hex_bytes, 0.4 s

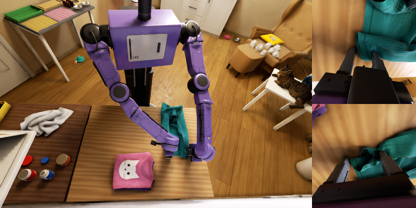R 160 864 250, 13 98 12, -2 -11 99, 78. L 289 864 231, -5 98 19, -2 -19 98, 46. Base. Camera 883, 8 82 56, 100 -10 0

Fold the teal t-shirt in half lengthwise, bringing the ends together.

8058087FA8017F07FF5E080480E8058068118059D2800800800
